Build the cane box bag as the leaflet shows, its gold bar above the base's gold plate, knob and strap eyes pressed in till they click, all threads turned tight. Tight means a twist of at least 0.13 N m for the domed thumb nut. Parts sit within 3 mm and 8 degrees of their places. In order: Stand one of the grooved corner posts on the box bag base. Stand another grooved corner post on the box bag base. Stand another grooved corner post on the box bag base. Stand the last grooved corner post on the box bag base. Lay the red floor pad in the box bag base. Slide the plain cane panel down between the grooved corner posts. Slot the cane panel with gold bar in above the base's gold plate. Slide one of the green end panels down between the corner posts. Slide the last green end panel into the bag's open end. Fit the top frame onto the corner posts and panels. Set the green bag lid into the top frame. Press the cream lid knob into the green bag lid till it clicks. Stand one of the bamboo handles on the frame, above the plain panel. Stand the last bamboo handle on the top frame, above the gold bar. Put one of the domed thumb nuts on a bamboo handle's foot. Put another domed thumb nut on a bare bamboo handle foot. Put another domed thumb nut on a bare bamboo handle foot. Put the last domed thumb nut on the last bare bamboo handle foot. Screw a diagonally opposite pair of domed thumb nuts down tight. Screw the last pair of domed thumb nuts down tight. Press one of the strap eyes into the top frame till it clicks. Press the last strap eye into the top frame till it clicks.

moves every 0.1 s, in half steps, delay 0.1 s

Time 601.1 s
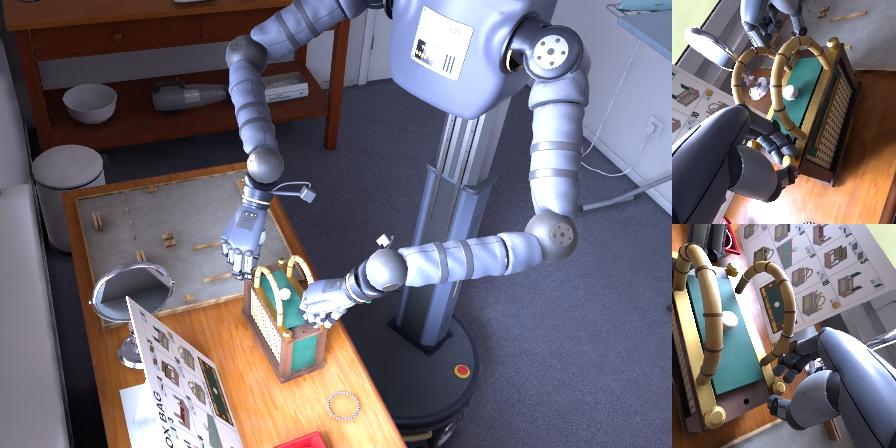C542 R482765505500600500467500406021t515529624i524565625m506565626r490540566l479539560e471698605 L520766473500600500597500474007t515464623i524441625m506442625r490457556l478459551e619708482

Rr500500501
R503500501
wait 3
R502500504
hold
hold
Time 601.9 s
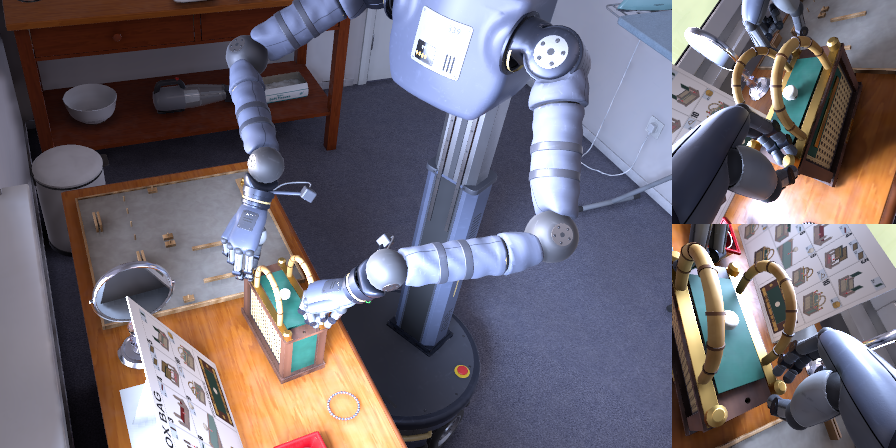C542 R482766506500600500467500406021t515529624i524565625m506565626r490540566l479539560e471698606 L520765473500600500597500474007t515464623i524441625m506442625r490457556l478459551e619708482

R503498501
hold
hold
Rt500503500i500497500m500495499
Rt500504500i500496500
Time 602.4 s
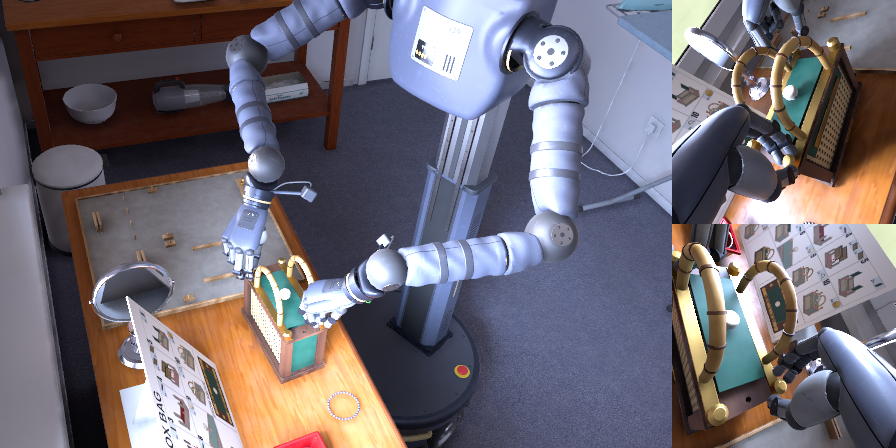C542 R482765506500600500467500406021t515529624i524565625m506565626r490540566l479539560e471698606 L520765473500600500597500474007t515464623i524441625m506442625r490457556l478459551e619708482

Rt500504500m500495500
Rt500504500i500496500m500501500
Rt500504500i500496500m500501500
Rt500499500i500496500
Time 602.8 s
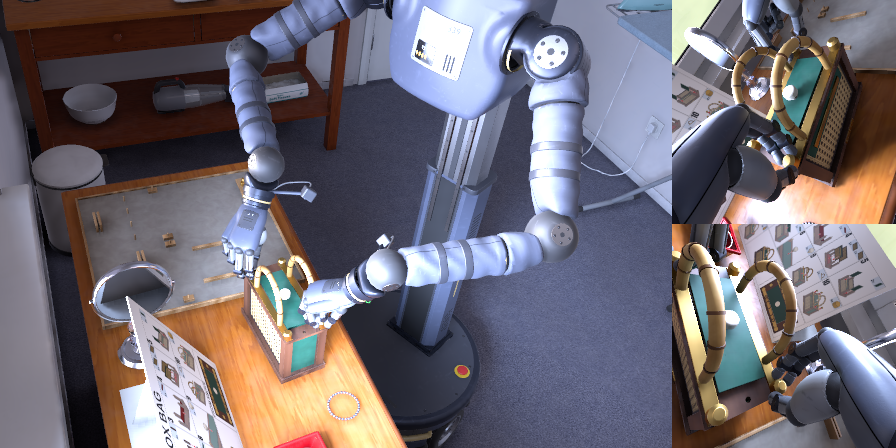C542 R482765506500600500467500406013t515533624i524560625m506562625r490540566l479539560e471698606 L520765473500600500597500474007t515464623i524441625m506442625r490457556l478459551e619708482

Rt500504499i499499499m500497499
Rt501514496i499495498m500493498r500500498l500501498
Rt502518493i498493497m500491496r500500497l501500497
Rt502517494r500500497l501500497 Lt502478491i497514495m500510495
Ri498492497r500500497l501501497
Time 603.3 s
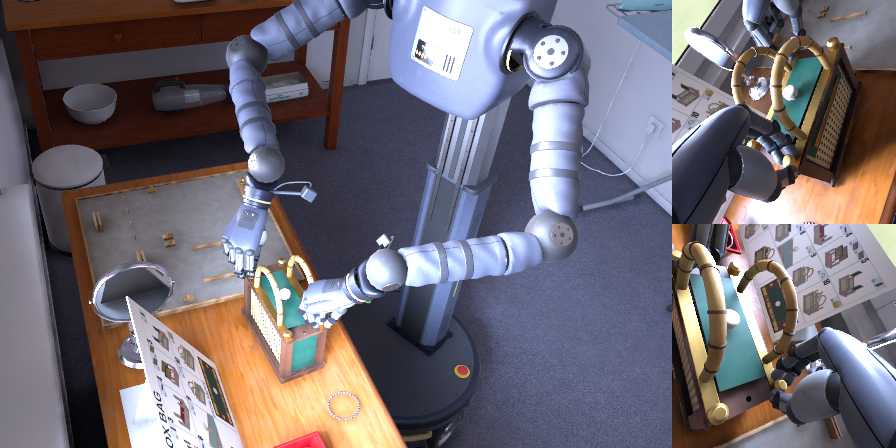C542 R482766506500600500467500406009t515536624i523559625m507561625r490540563l479539557e471698606 L520765473500600500597500474007t515464623i524441625m506442625r490457556l478459551e619708482

R500498500m499491497r500500497l501500497
Rr500500497l500500498
Rm499492497r500500497l500500498
hold
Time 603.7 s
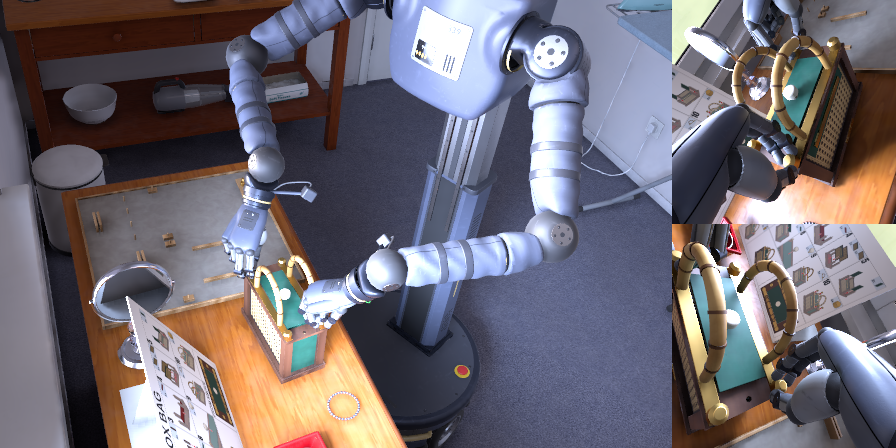C542 R482765506500600500467500406009t515536624i523558625m506560625r490540559l479540554e471698606 L520765473500600500597500474007t515464623i524441626m507442625r490457556l478459551e619708482

Rr500501498l500501498
hold
R500498500503516501500
R500498500503540501500t502518493m500492496r499501499l500501499
R500498500500556500500t503520493i499491497m500490496
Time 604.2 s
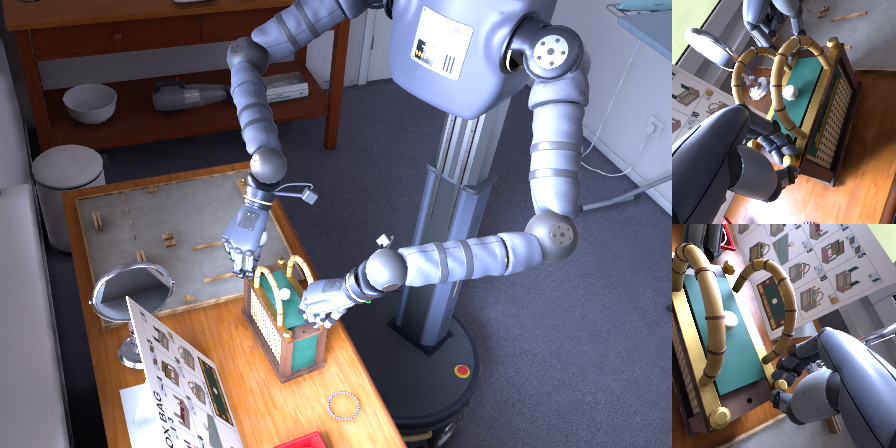C542 R482765506500600501454501411009t513536624i523558625m506561625r490541557l478541552e473700604 L520765473500600500597500474007t515464623i524441626m507442625r490457556l478459551e619708482

R500498500498562501500t505522491i498489496m500488494r500501499l500501499
R498498501501564502500t506523490m500487494r500502499e532528469
R499498503501564502500i498491497
R499498503501564502500t507524490m499485493
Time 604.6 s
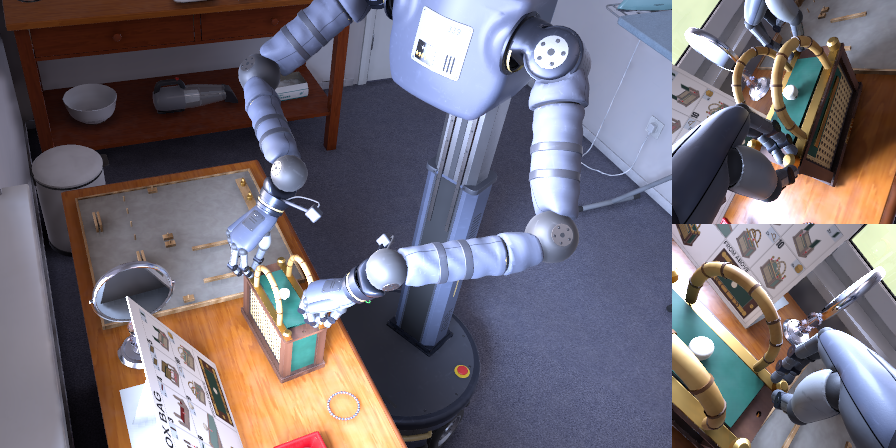C542 R482765506500600500419500441007t512537623i523555624m507562626r490543556l478542551e480707598 L520765474499600500597501474007t515464623i524440626m507442625r490457556l478459551e619708482

R499498503500562500500
R499498503500548500500e526508465
R499498503503524501500t508524490i499496498m497483492
R497498503
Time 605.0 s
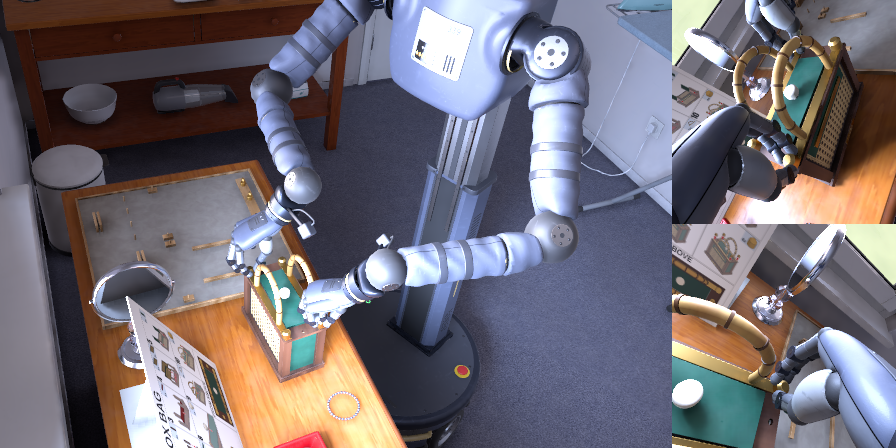C542 R482765506500600500404500472007t511536624i523553624m507562626r490543556l478542551e486710591 L520765474499600500597501474007t514463623i524440626m507441625r490457556l478459551e619708482

Rt510525490
R497498503500500500500m500485493 Li496516494m499512495
R501500502
hold
hold
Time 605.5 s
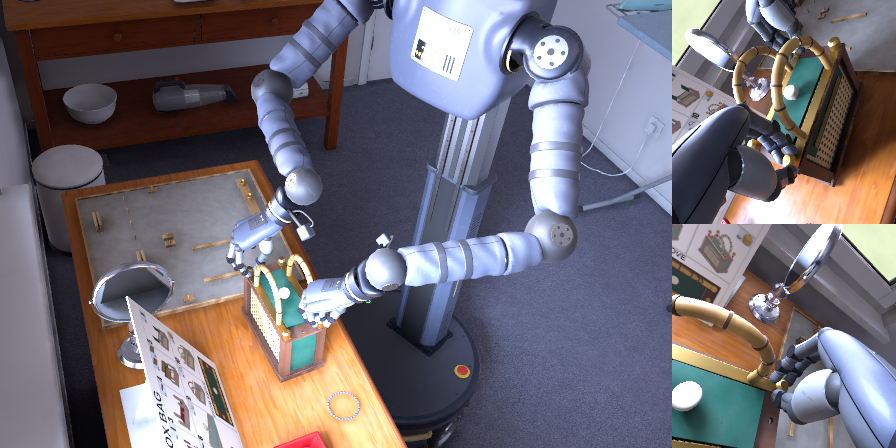C542 R482766506500600500404500472006t512537623i524555624m505561625r490543556l478542551e486710591 L520765474499600500597501474007t514463623i524440626m506442625r490457556l478459551e619708482

R500498500
R500500500500500500500
hold
Rt510524490i498493497
hold
Rt509521492i498494498m500486494
Rt504510497i499497499m500494497
R498498501t499500500i500501500m500501500
Rt500499500i500502500m500502500
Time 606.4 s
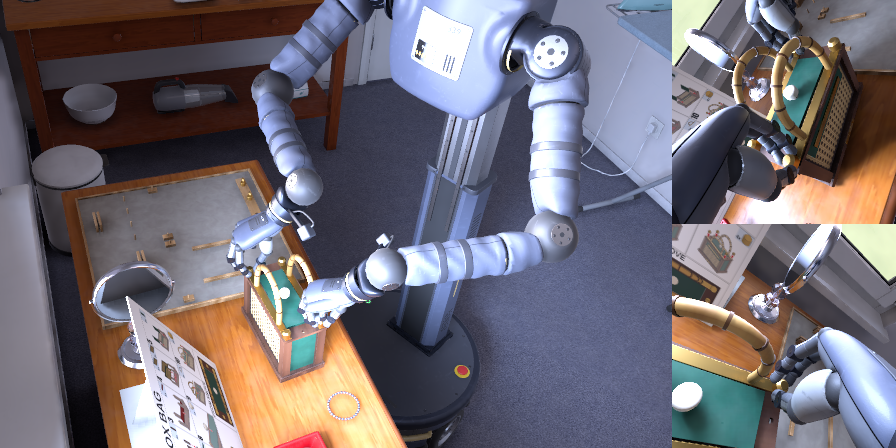C542 R482766506500600500404500473007t512536624i524555624m505562625r490543556l478542551e486710591 L520765474499600500597501474007t514464623i524440626m506442625r490457556l478459551e619708482

R498498501500496500500t501498500i500503500m500503500
R498498501500472500500t501497500i500503500m500504500
R500498500500442500500t501498499i500503500m500502500
R501498502501422497500t500499499
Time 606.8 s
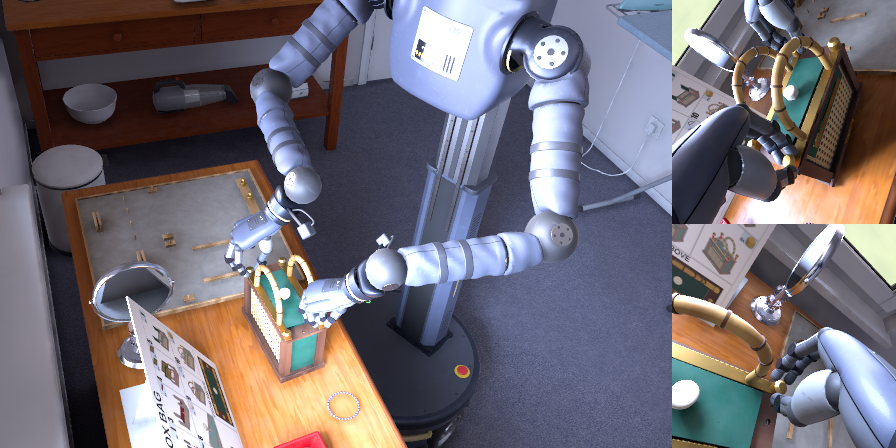C542 R482765506499600500409499459016t512531624i524559624m505565625r490543556l478542551e482708596 L520765474499600500597501474007t514464623i524440626m506442625r490457556l478459551e619708482

R503500501501416497500m500499500e448464551
R503500501499414498500
R503500501499416498500
R503498501497440499500t501499500i500501500r500499502l500499501
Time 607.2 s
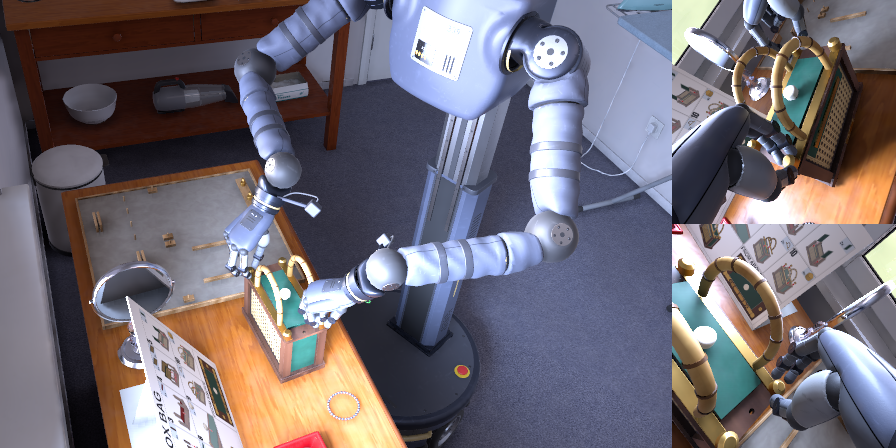C542 R482765506500600501449501414017t512531623i524561624m505565625r490543556l478542551e473700604 L520765474500600500597500474007t514464623i524441626m506442625r490457556l478459551e620708482

R502498499497474499500i500501500
Ri500501500l500500501
R502498499500498500500t501499501i500502501m501500500r500499504l500500503
Rt501499501i500502501r500499504l501499503
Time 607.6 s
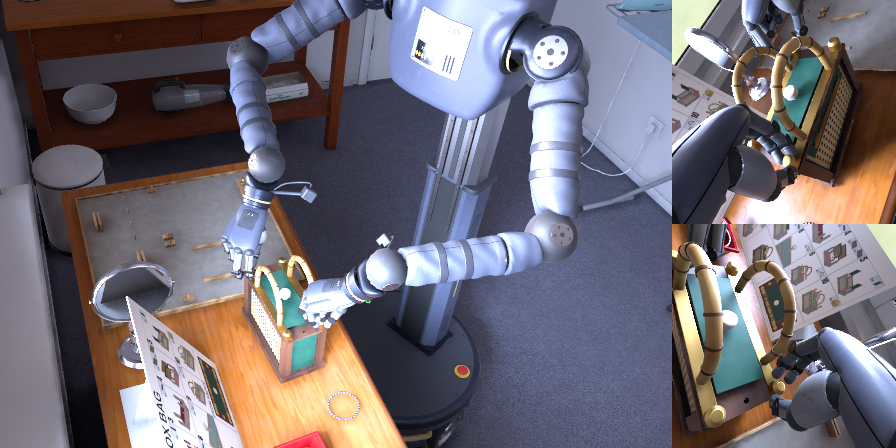C542 R482765506500600500466500406018t513530623i524562624m505565625r490542558l478541552e471699605 L520765474500600500597500474007t514464623i524441626m506442625r490457556l478459551e619708482

Ri500502501m501500500 Lt504479491i497515494m500511494
R501500502t501500500r500500502l501498503
R502500504i500501500r500500502l501498503
R503500503500502500500r500500502 Li497514494
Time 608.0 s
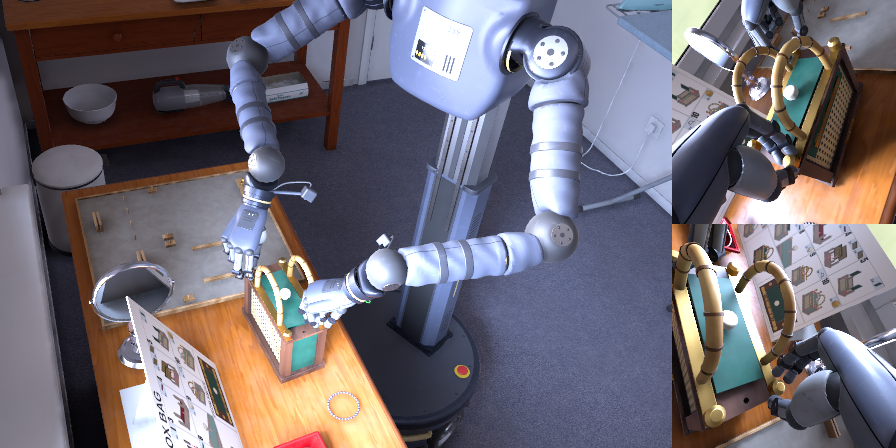C542 R482765506500600500466500406020t514529624i524564626m506565625r490541562l479539556e471699606 L520765473500600500597500474008t515464623i524441626m506443625r490457556l478459551e619708482

Rr500500502l500500502
Rr500500502
hold
Rt500501500i500498500m500498500r500499501l500500501
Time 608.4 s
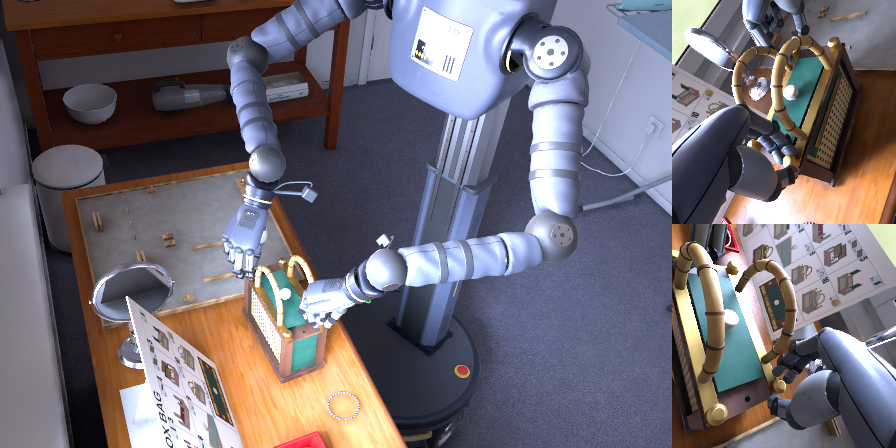C542 R482765506500600500465500406020t515529624i524564625m506565625r490541565l479539559e471699606 L520765473500600500597500474008t515464623i524441625m506443625r490457556l478459551e619708482

Rt500504500i500495500m500495500
Ri500495500
Rt500504500i500494500m500495500
Rt500504500i499494500
Rt500502500i499499499m500500499
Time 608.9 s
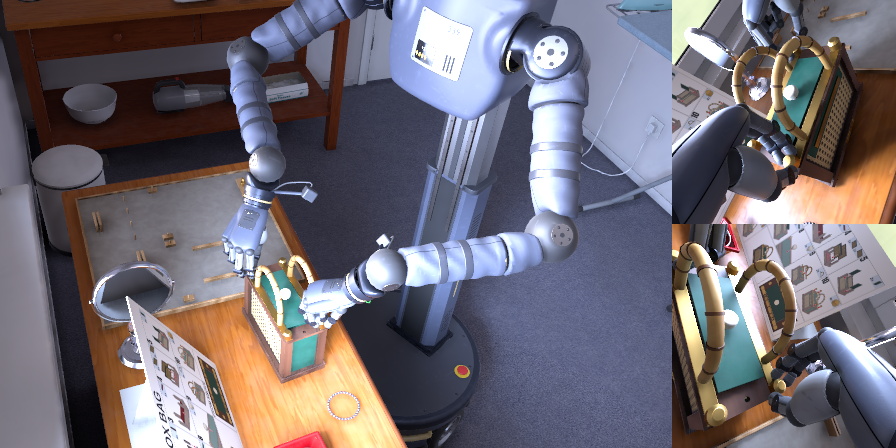C542 R482765506500600500465500406012t515533624i524559626m506560626r490540566l478539560e471699606 L520765473500600500597500474008t515464623i524441625m507443625r490457556l478459551e619708482

Rt501508498i499495498m500496498l500501499
Rt502518493i498490496m500490495r500500497l501501498
Rt502520492i498489496m500489495l501501497
Ri498489496m500489495r500500497
Rt502519493r500500497l500500498
Rt502520492i497489496r500500497l500500498
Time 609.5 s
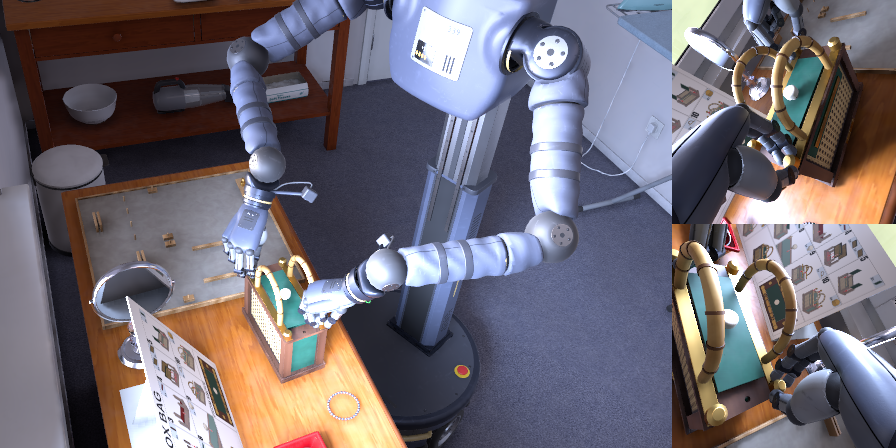C542 R482765506500600500465500406008t515535624i525557625m507559625r490540562l479540556e471699606 L520765473500600500597500474008t515464623i523441625m507443625r490457556l478459551e619708482

Rm499488495r500500497l500500498
Rt502521492i497489496r500500497l500501498
Ri497488496l500501498
Rt502522491i497488495r500501498l500501498
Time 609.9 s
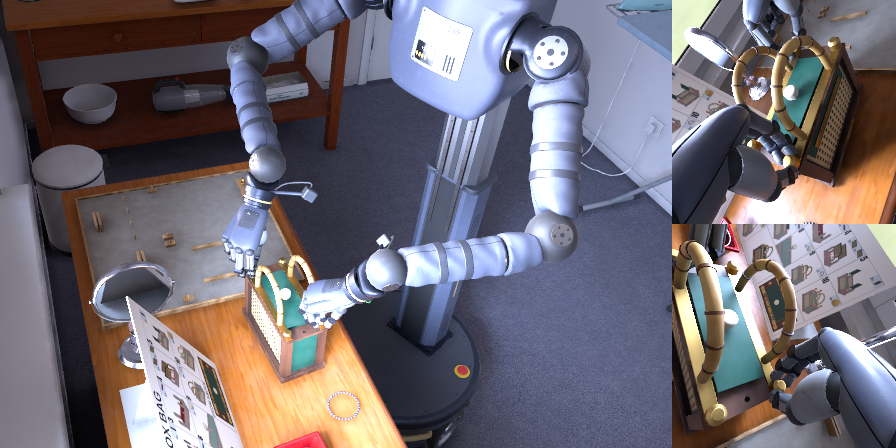C542 R482765506500600500465500406008t515535624i524557625m507559625r490540559l478541553e471699606 L520765473500600500597500474008t515465623i523441625m507443625r490457556l478459551e619708482

R501496502t502523490m499488494l500501498
Ri497487495r500501499 Lt502478491
Rt502525490m499487494r499501499
Rt503527488i497485494m499486493
Rr500501499
R500496500500508500500r500502499e498496496
R500496500500530500500
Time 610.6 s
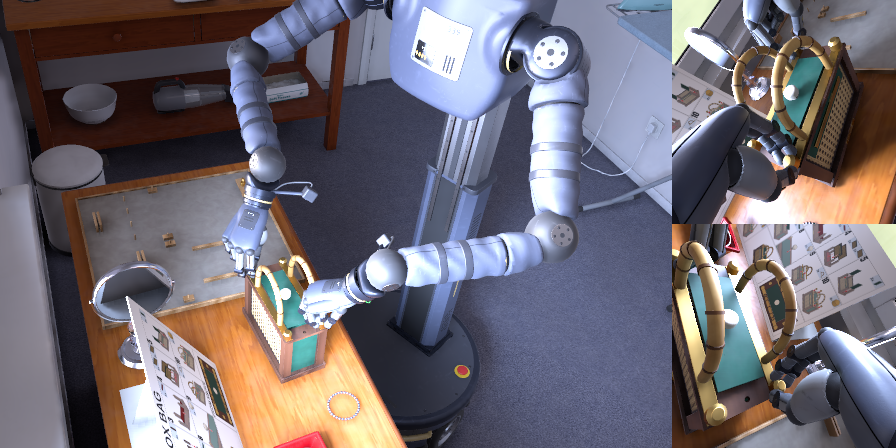C542 R482765506500600500465500406008t515535624i524557625m507559625r490542556l478542551e471699606 L520765473500600500597500474008t515464623i523441625m507443625r490457556l478459551e619708482

R500496500500552500500
R501496502500562500500
R501496502500564500500
R501496502500562500500t508527488i497488495m498484492e533524464
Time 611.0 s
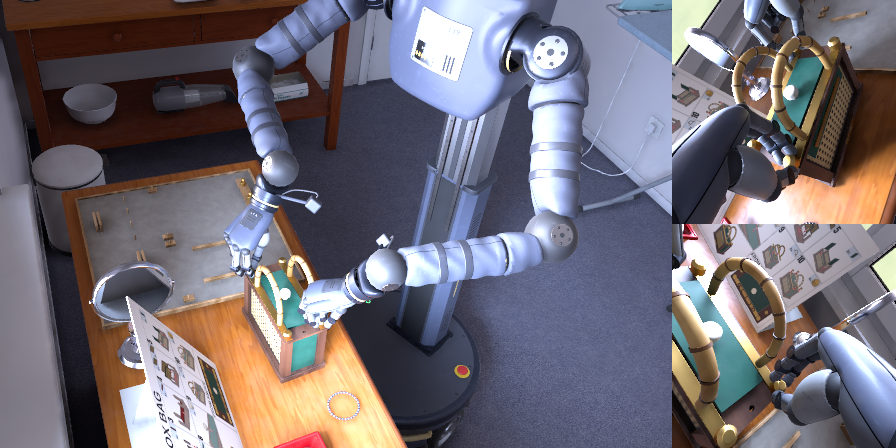C542 R482765506500600500432500426007t511536623i524555625m507560626r490543556l478542551e478706601 L520765473500600500597500474008t514464623i523440625m507442625r490457556l478459551e619708482

R499496503501562502500
R498496501501564502500t513527489i497490496m499482492
R499498503502556499500
R501498502502532499500
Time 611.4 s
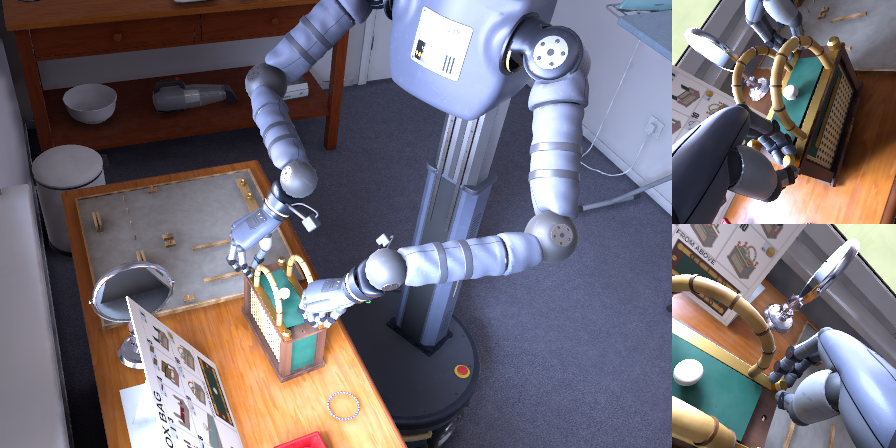C542 R482765506500600500406500465005t508537623i525555625m506560626r490543556l478542551e486710593 L520765474500600500597500474008t514464623i524440625m507442625r490457556l478459551e619708482

Rt514526489i496488495m498483491
hold
Rt514527488i496488494
Rt510518494i497492497m500489495
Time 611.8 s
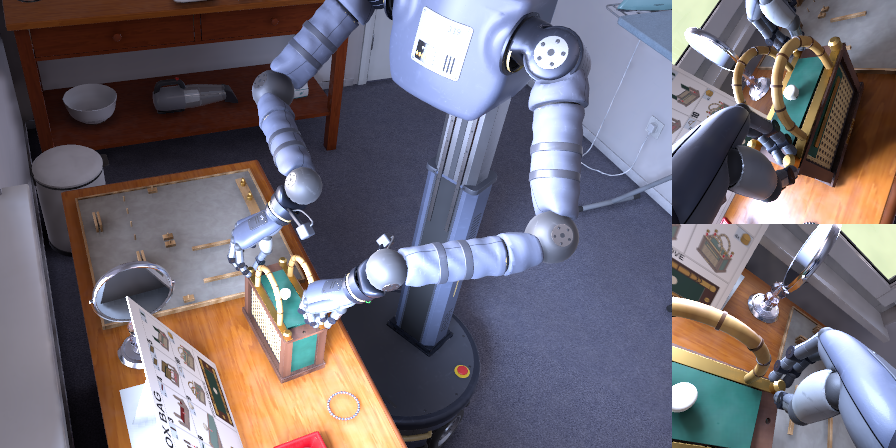C542 R482765506500600500404500473005t510536623i525555625m506558625r490543556l478542551e487711592 L520765473500600500597500474008t514464623i524440625m507442625r490457556l478459551e619708482

Rt502504499i499498499m501498499
Rt500499500i500501500m501502500
Rt500498500i500502500m500503500
R500498500500488500500t500498500i500503500m500504500
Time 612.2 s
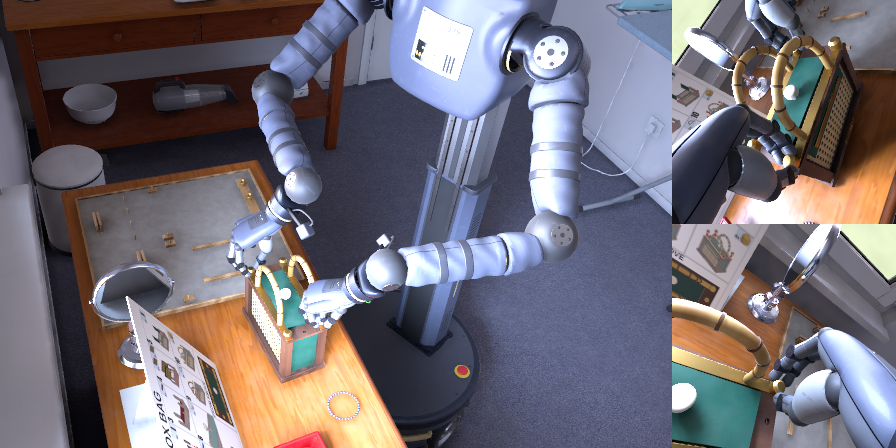C542 R482765506500600500404500473011t509533624i526557625m507561626r490543556l478542551e486710592 L520765473500600500597500474008t514464623i524440625m507442625r490457556l478459551e619708482

R500500500500458500500t501496500i500506500m500505500r500499501l500500501e469484529
R501502502500430500500t504495500i499507500r500498504l501498503
R502502504500418500500t506495500r500499503l500499503
R502500504499416498500t504498500i499502500r500499506l501497504e451462547
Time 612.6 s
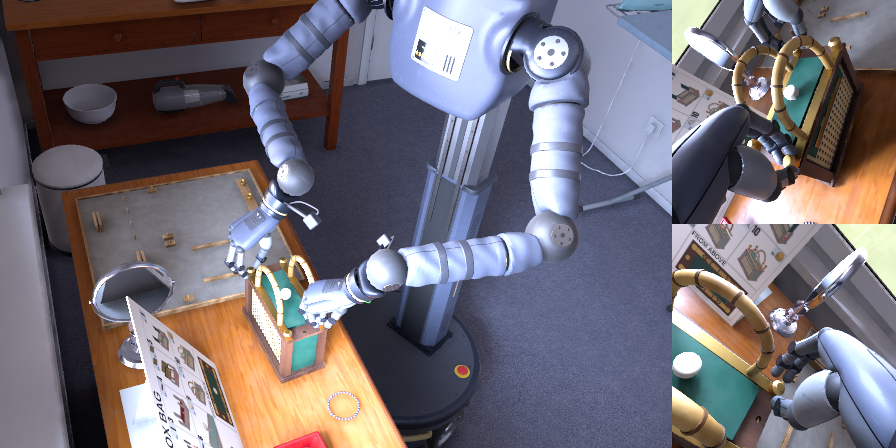C542 R482765506499600501425500434022t513528624i525564625m507565626r490541559l478540554e479706600 L520765473500600500597500474008t514464623i523440625m507442625r490457556l478459551e620708482

R501500502499416498500t502500500l501499505
R501500502499426498500i499500500r500500504
R503500501499458498500m499499500r500500502l500500503
Rt500501501r500500502
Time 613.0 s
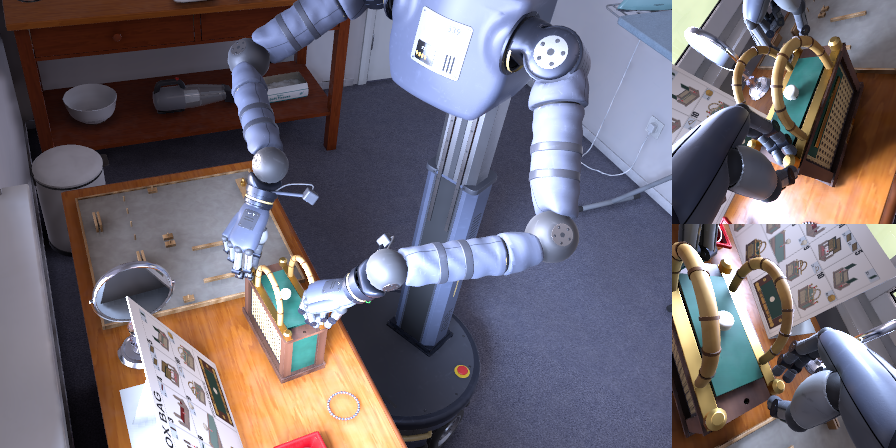C542 R482765506500600500465500406022t515528624i524565625m507565626r490541564l479539559e471699606 L520766473500600500597500474008t514464623i523440625m507442625r490457556l478459551e620708482

hold
Rr500499501
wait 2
R500500500
R500502500
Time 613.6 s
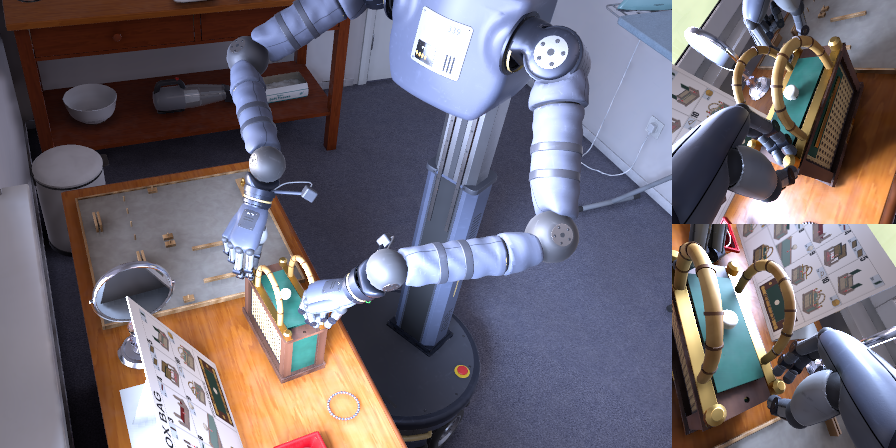C542 R482765506500600500465500406021t515529625i524565625m506565626r490540566l479539560e471699606 L520765473500600500597500474008t514464623i523440625m507442625r490457556l478459551e619708482

hold
hold
R503498501
R503498503
hold
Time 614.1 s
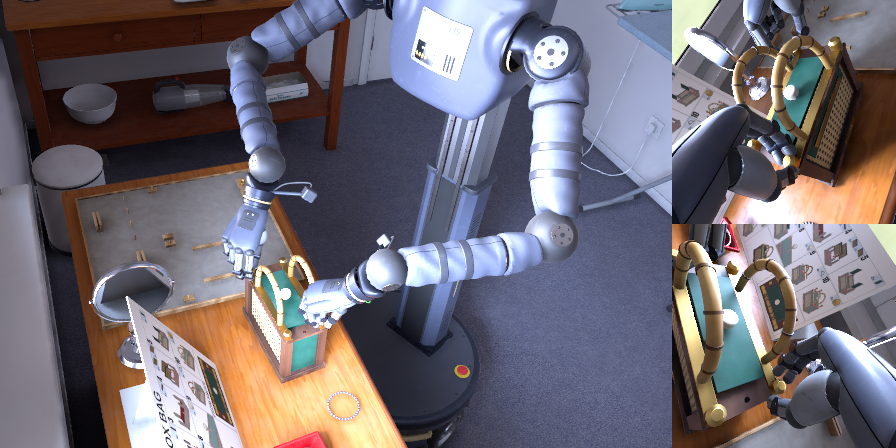C542 R482765506500600500465500406021t515529625i524565625m506565626r490540566l479539560e471699606 L520765473500600500597500474008t514464623i523440625m507442625r490457556l478459551e619708482

hold
R500500500
hold
Rt500505500i500496500m500495500
Rt500506500i500495500m500494500
Rt500506500i500495500m500494500
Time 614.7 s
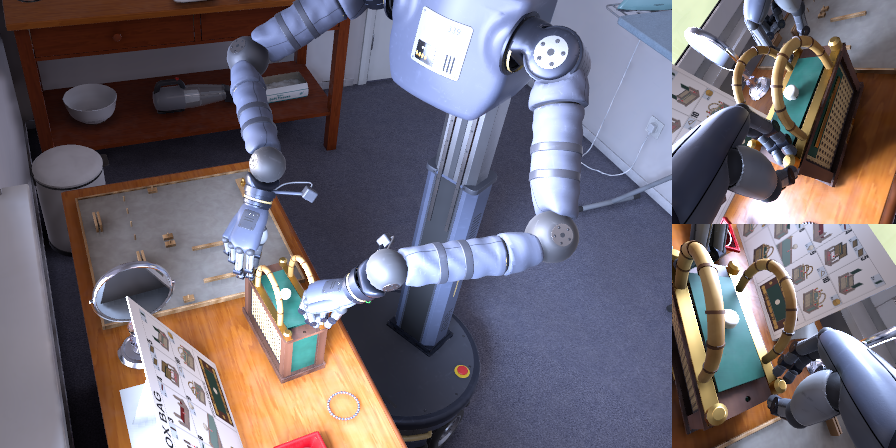C542 R482766506500600500465500406016t515531625i524563625m506562626r490540566l479539560e471699606 L520765473500600500597500474008t514464623i523440625m507442625r490457556l478459551e619708482

Rt500506499i500495500m500499499
Rt500501499i500497500
Rt501510496i499496498m500493497r500500499l500501499
Rt502518494i498493497m500489496r500500497l501500497
Rt502519494i498492497l501500497
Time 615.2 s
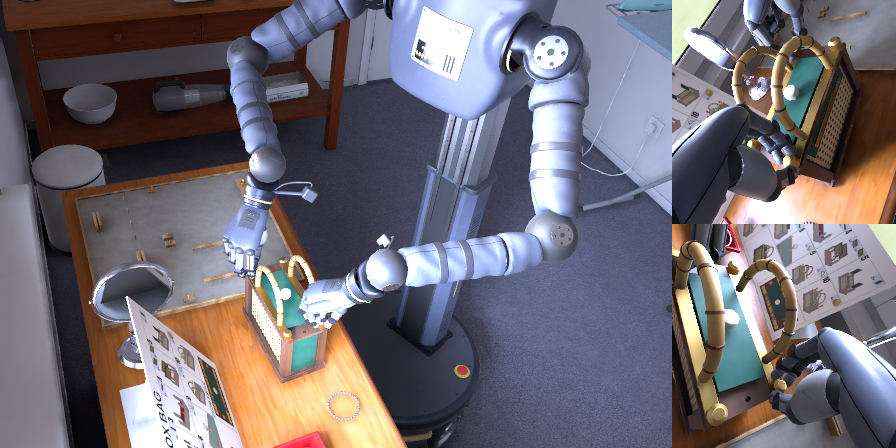C542 R482766506500600500465500406009t515535624i524559625m506559625r490540565l479539558e471699606 L520766473500600500597500474008t514464623i523440625m507442625r490457556l478459551e620708482

Rr500500497l501501497
Rr500500497l501501497
Rr500500497
Rr500500497l500500498
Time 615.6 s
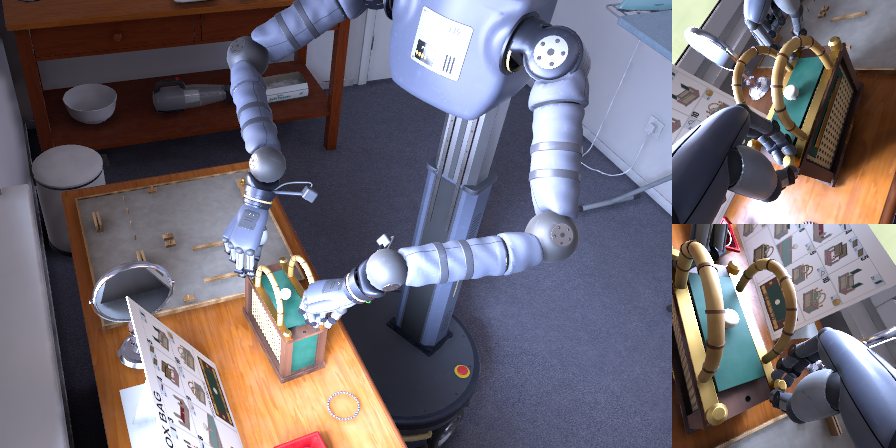C542 R482766507500600500465500406009t515536624i523559625m506559626r490540561l479540555e471699606 L520765473500600500597500474008t514464623i523440625m507442625r490457556l478459551e620708482

hold
Rr500501497l500500498
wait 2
R502498499r499501499l500501499
hold
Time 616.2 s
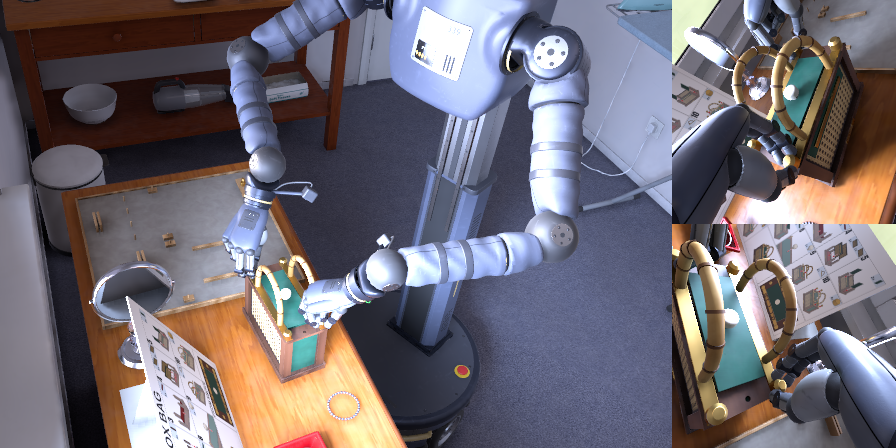C542 R482766506500600500465500406009t515536624i523559625m506559626r490541557l479541552e471699606 L520766473500600500597500474008t514464623i523440625m507442625r490457556l478459551e620708482

hold
R502498499500526500500r500502499l500501499
R502498499500552500500e524526485
R502498499498562501500t503519493i499492497m499489495
R500498500501564502500t505521491i499491496m499487494
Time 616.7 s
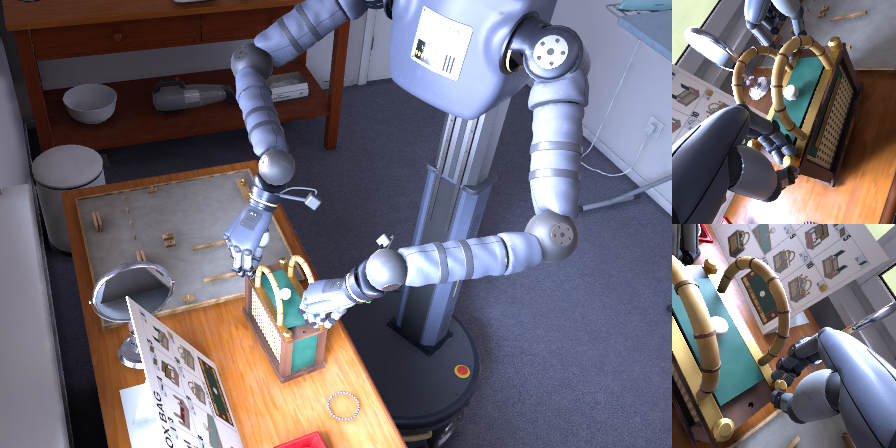C542 R483766506500600500439500421008t511536624i524558625m506560626r490543556l478542551e475703603 L520765473500600500597500474008t514464623i523440625m507442625r490457556l478459551e619708482

R500498500501564502500t507524490m499486493
R498498501501564502500t510525490i498492497m499485493e535522461
R499498503500564500500t512525490m499484492
R503496501500558500500i497490496m499487493 Lt502479492i498513495
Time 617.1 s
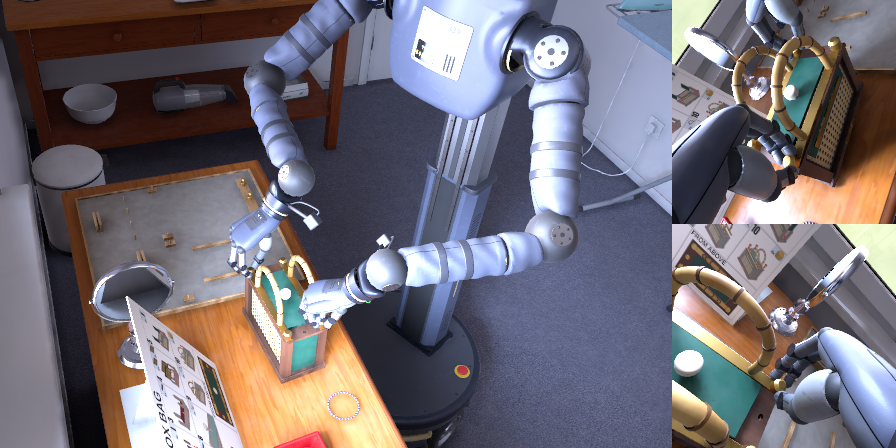C542 R482766506500600500409500458005t509538623i525558625m506557625r490543556l478542551e483709595 L520765473500600500597500474008t514464623i523441625m507443625r490457556l478459551e619708482

R504498500501536502500
R502498499t513523490i496488495m499488494
R500496500500502500500
Rt515524490
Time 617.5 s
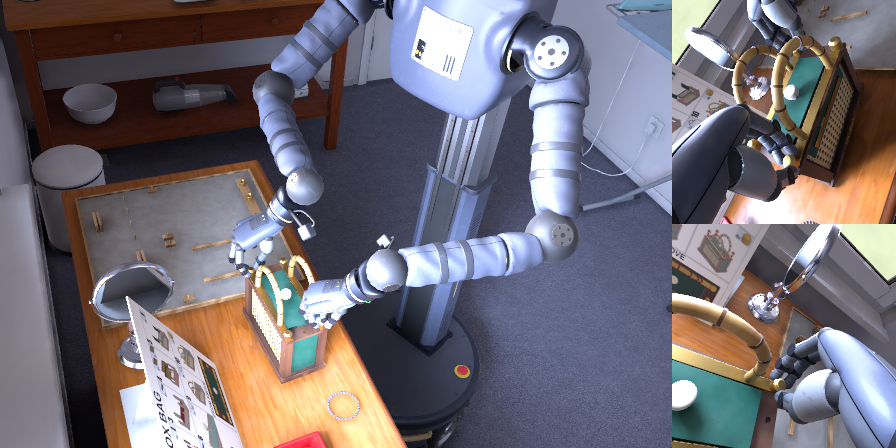C542 R483766506500600500404500473006t509537623i524558625m505558625r490543556l478542551e487711592 L520766473500600500597500474008t514464624i524441625m507442625r490457556l478459551e619708482

Rt512518494i498491497m500491496
Rt504507498i499497499m500497499
Rt498500500i500501500m500501500
Rt498499500i500502500m500502500
R501498502500494500500t499498500i500503500m500503500
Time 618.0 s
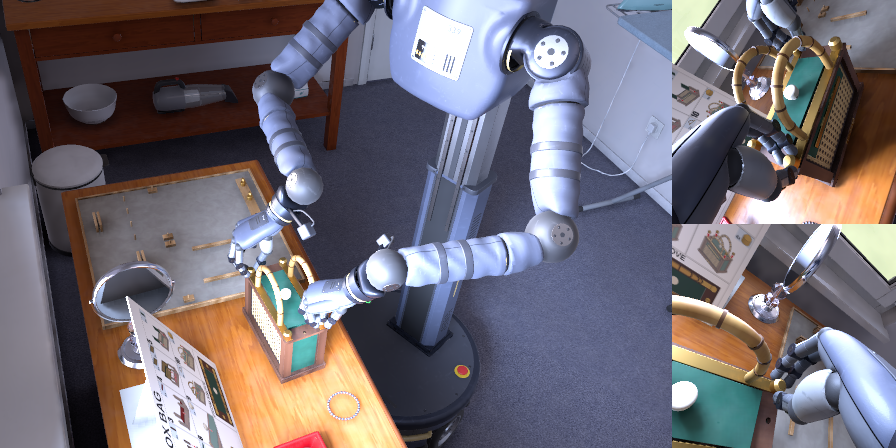C542 R483765506500600500404500473010t509535624i524560625m505559626r490543556l478542551e487711592 L520765473500600500597500474008t514464624i524441625m507442625r490457556l478459551e619708482

R501498502500466500500t500497499i500504499m500504499
R501498502502434499500t504494500i500506500m501504500r500498504l500498504e453476544
R499500503500420500500t505495501i500503501r500499504l500499503
R499500503500416500500t505497501r500498507l501498506
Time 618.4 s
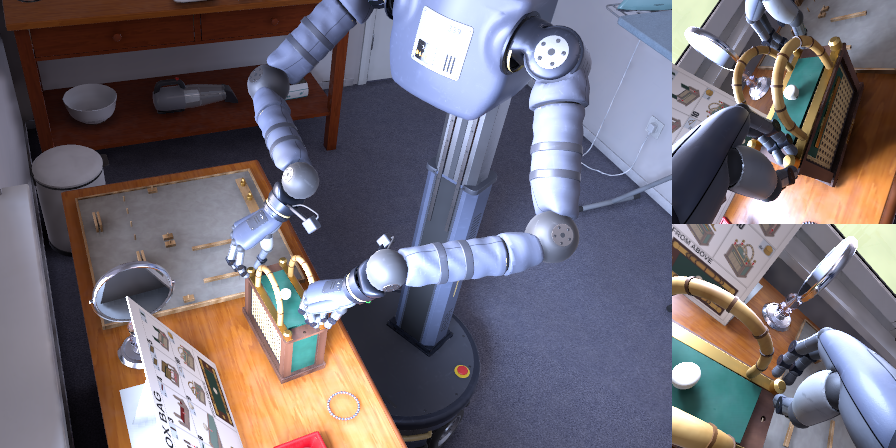C542 R482765506499600501418500443019t511530624i524565625m505564625r490542558l478540553e479707599 L520766473500600500597500474008t514464624i524441625m507442625r490457556l478459551e619708482

R501500502499416498500e452458540
R501498502499422498500i499499500r500500503l500500503
R499498503499452498500r500500502l500500502
R499500503499482498500r500500502
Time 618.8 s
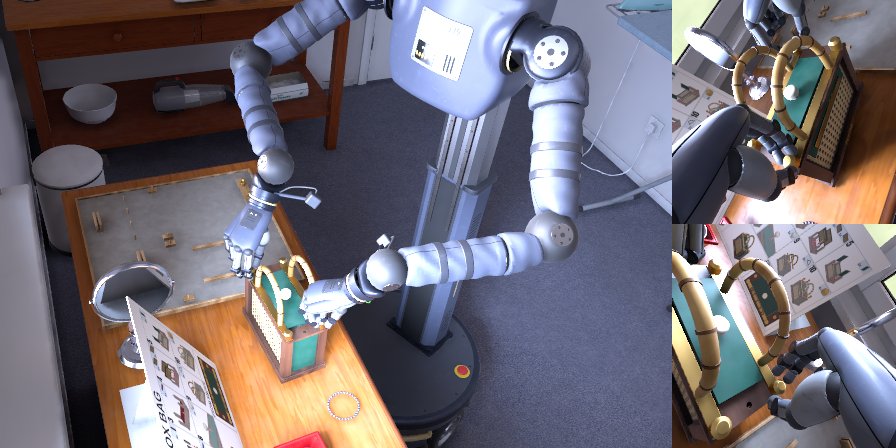C542 R482765506499600500462500408021t514528624i524565626m506564625r490541564l478539558e471699606 L520765473500600500597500474008t514464624i524441625m507443625r490457556l478459551e620708482

hold
Rr500500501l501500501
Rt501505500i500495500m500495500
Rt501506500
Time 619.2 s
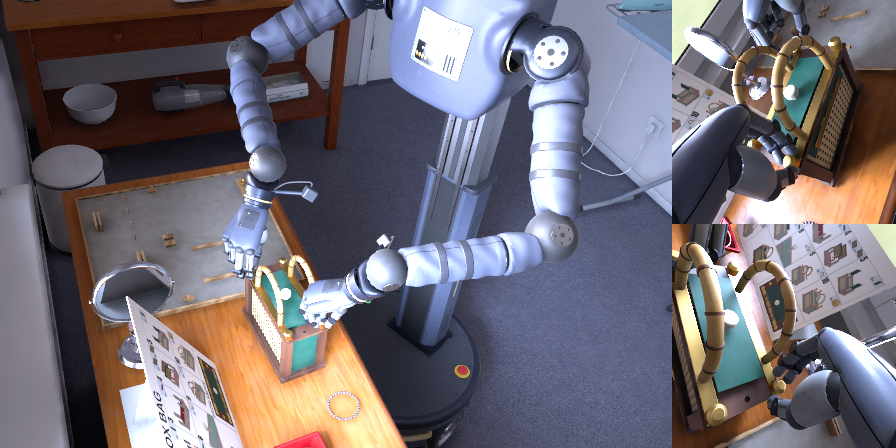C542 R482765506500600500465500406019t515530625i523563626m506563626r490540566l479539559e471699606 L520765473500600500597500474008t514464624i524441625m507442625r490457556l478459551e619708482

Ri500494500m500494500 Lt503478491
Rt500505500i500498500m500494500
Rt500505499i500496499m500497499
Rt502516494i499491497m500493496r500500498l500500498
Rt503525489i498487495m500488493r500500497
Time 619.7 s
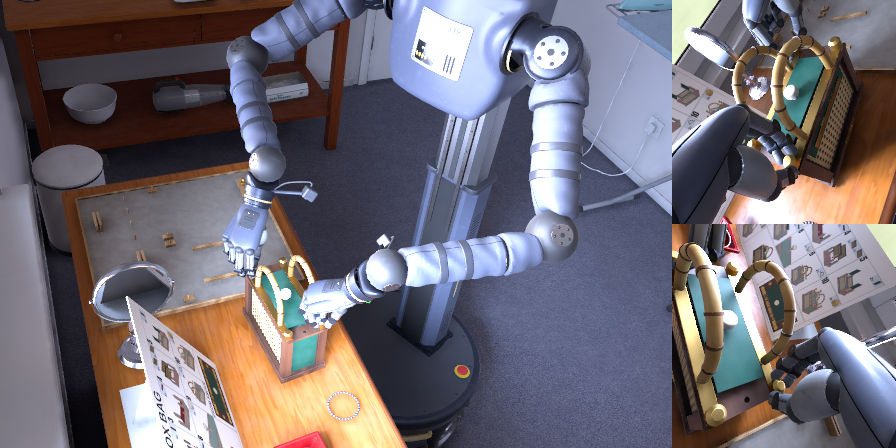C542 R482765506500600500465500406009t515535625i524559626m506559626r490540565l479539559e471699606 L520766473500600500597500474008t515464624i524441625m507442625r490457556l478459551e619708482

Rr500500497l501500497
Rt502525490i497487495m499487494r500500497
Ri497487495r500500497l501500498
Rt502526489m499486493r500500497l500500498
Ri497486494r500500497l500500498
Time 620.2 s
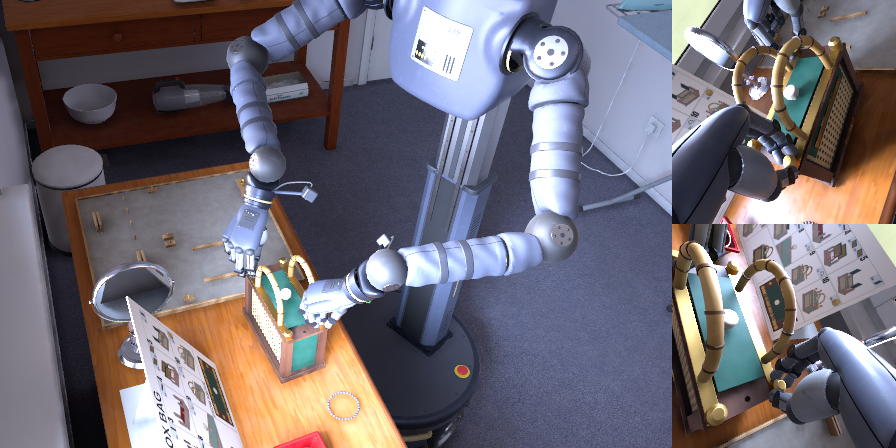C542 R482765506500600500465500406007t515536624i524558625m506558625r490540561l480539555e471699606 L520765473500600500597500474008t515464624i524441625m507442625r490457556l478459551e619708482

Rt503527488l500500498
R502496499500504500500t503528488m499485493r500501497l500501498
R502498499500526500500t503528487l500501498
R502498499500548500500
